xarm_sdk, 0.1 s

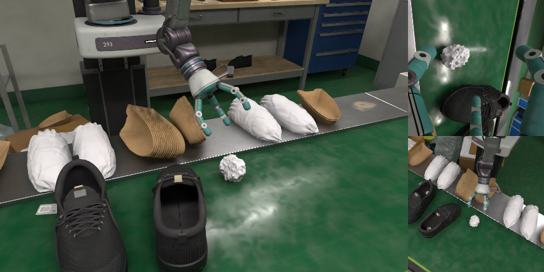R 436 192 902, 66 33 -68, 75 -39 53, 104, tips 0 -59 123, 51 29 123, -50 29 124. Camera 1000 -94 1230, -80 33 -51, 37 93 1
arm.set_servo_cartesian([435.6, 192.3, 902.4, 141.8, -30.4, 84.2])
arm.set_gripper_position(740)
arm.move_thumb(0.0, -58.8, 123.4)
arm.move_index(50.8, 29.4, 123.1)
arm.move_middle(-50.5, 29.1, 123.6)

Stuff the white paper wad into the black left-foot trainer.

arm.set_servo_cartesian([455.9, 190.6, 873.9, 149.5, -38.9, 68.7])
arm.set_gripper_position(741)
arm.move_thumb(0.0, -58.4, 123.5)
arm.move_index(50.6, 29.3, 123.6)
arm.move_middle(-50.7, 29.4, 123.5)
